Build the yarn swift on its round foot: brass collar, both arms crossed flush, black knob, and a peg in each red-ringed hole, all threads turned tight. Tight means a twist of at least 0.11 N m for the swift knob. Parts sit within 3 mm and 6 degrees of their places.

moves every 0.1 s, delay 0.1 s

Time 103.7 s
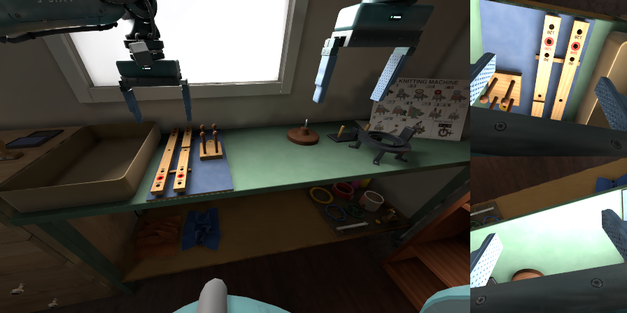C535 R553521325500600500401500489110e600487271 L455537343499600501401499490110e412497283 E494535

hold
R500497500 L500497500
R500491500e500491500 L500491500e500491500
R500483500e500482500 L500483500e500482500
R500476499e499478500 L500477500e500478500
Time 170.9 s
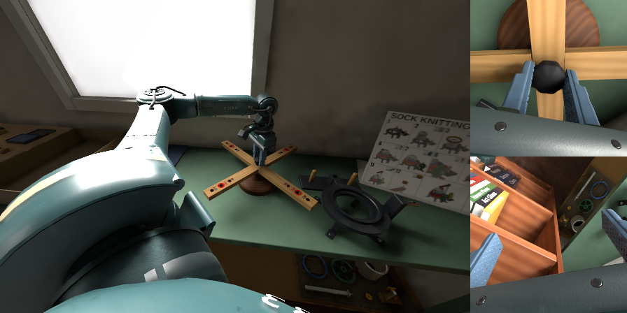C536 R610521232500600500439500579110e589487164 L522593369499600500459499591032e449534351 E552536

L500500500500458500500e498496499
L500500499500447500500
L500499499500442500500
L499500500499441500500
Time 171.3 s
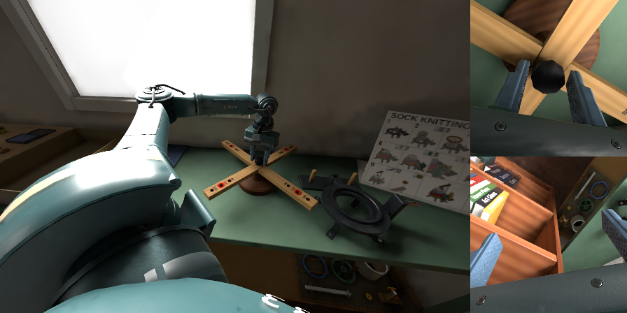C536 R610520232500600500439500579110e589487164 L522592369500600500411500546042e449533351 E552536

L500500501500440500500
L500500500500440501500e501497500
L500501499500440501500
L500500500500441500500
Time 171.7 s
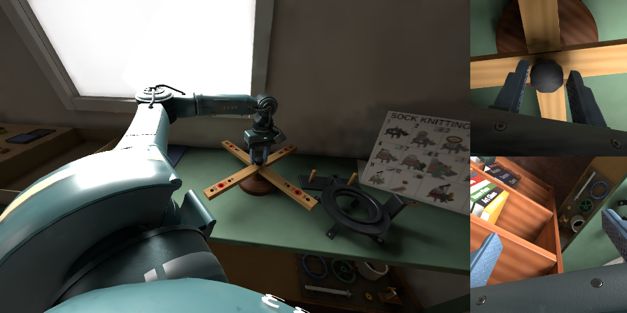C536 R610520232500600500439500579110e589487164 L522593369500600500409500459042e449534351 E552536

L500500501500441500500
L500500500500441500500e501498500
L500500500500441500500
L500500500500441500500
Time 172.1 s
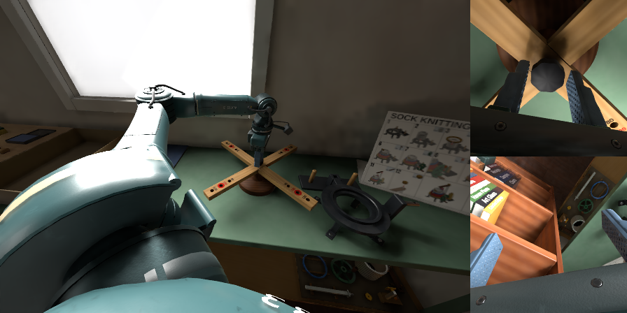C536 R610521232500600500439500579110e589487164 L522593369500600500486500401042e448533351 E552536

L500500500499440501500
L500500500499440501500e501498500
L500500500500440500500
L500500500501441500500
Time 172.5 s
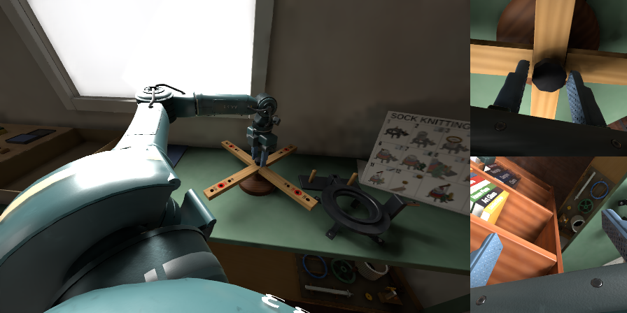C536 R610521232500600500439500579110e589487164 L522593369500600500560500420042e449533351 E552536

L500500500500441501500e501498500
L500500500499440501500
L501500500500441500500
L500500500500441501500e501498500
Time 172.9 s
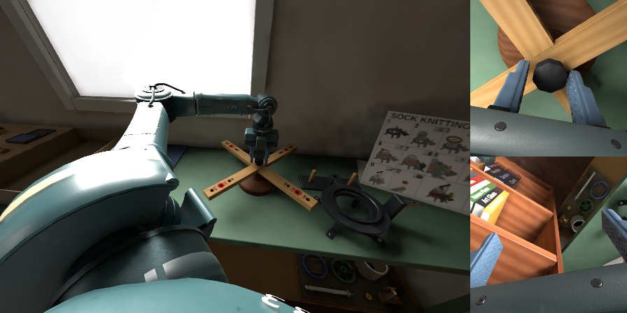C536 R610520232500600500439500579110e588487164 L522592369500600500600500497042e449532351 E552536

L500500500500440501500
L500500500500440500500
L500500500500441500500e501498500
L500500500500445501460
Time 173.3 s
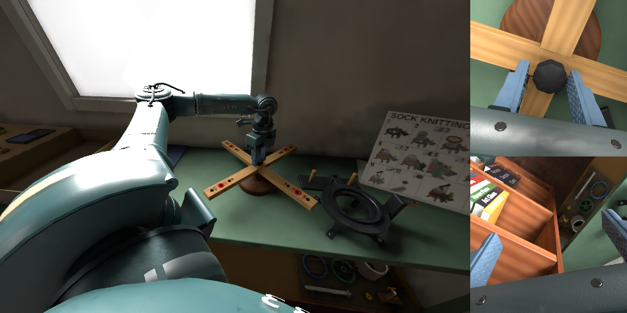C536 R610520232500600500439500579110e588487164 L522593369500600500565500576042e449532351 E552536

L500500500500465501460
L500500500500488500462
hold
L499500499499500500500
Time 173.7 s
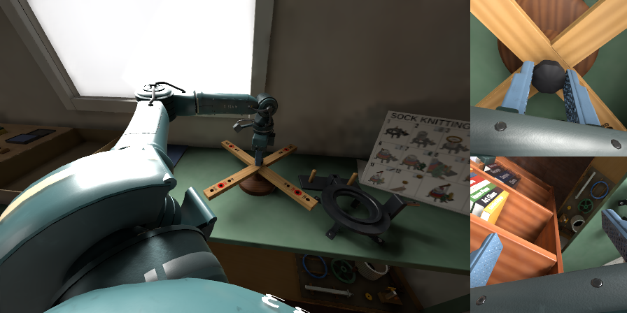C536 R610520232500600500439500579110e588487164 L522593369500600501528499596033e449532351 E552536

hold
hold
L499500499500524500500
L499500499500548500500
L499500499500557500500e500500500
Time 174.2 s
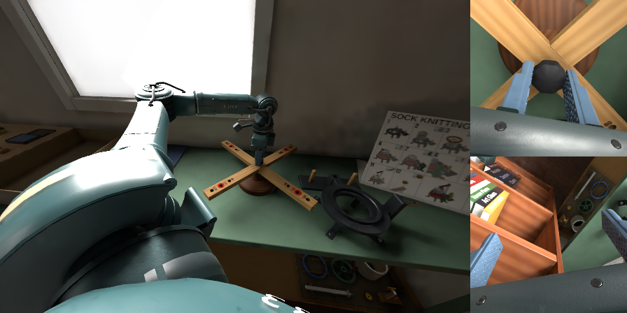C536 R610520232500600500439500579110e588487164 L522593369500600501540499591033e449532351 E552536

L499500499500558500500
L499500499500558500500
L499500499500558499500e500501500
L499500499500559499500
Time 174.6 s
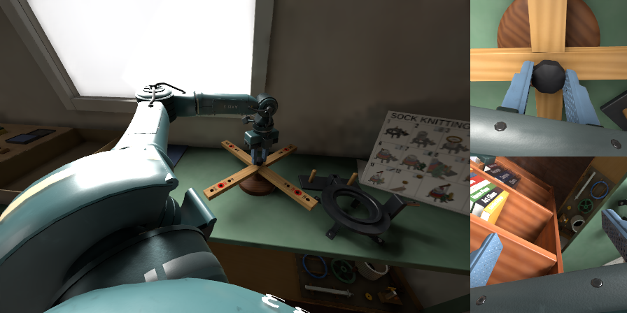C536 R610521232500600500439500579110e588487164 L522593369500600501595500530033e449532351 E552536

L499500499500559499500
L499500499500558499500e500500500
L499500499500558499500
L499500499499559499500
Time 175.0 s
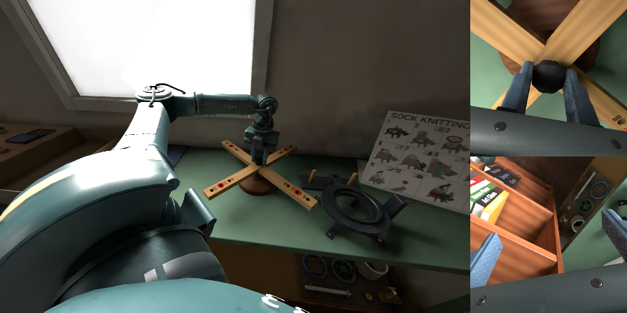C536 R610520232500600500439500579110e588487164 L522593369500600501585501447033e449532351 E552536

L499500499499559500500
L498500499499558499500e500500500
L498500499499558499500
L498500499500558500500
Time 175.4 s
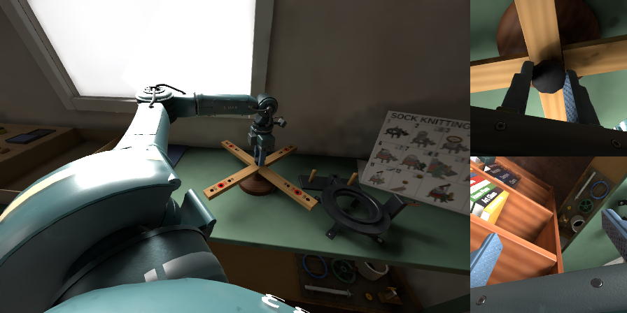C536 R610520232500600500439500579110e588487164 L522593369501600500504500400033e449533351 E552536

L498500499500558500500
L498500499500558500500e500500500
L498500499500558500500
L498500500500559500500
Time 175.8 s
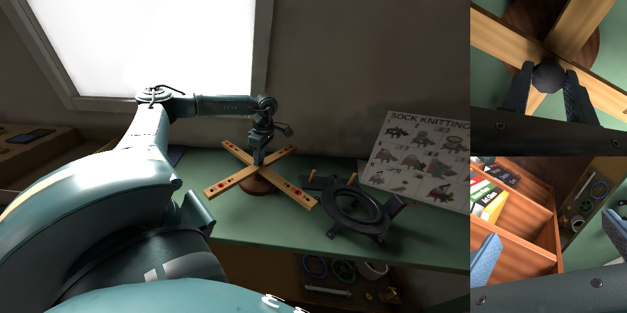C536 R610521232500600500439500579110e588487164 L522593369500600500427500431033e449533351 E552536

L499500500500559500500
L499500500500558499500e500500500
L499500500500558499500
L499500500500558499500
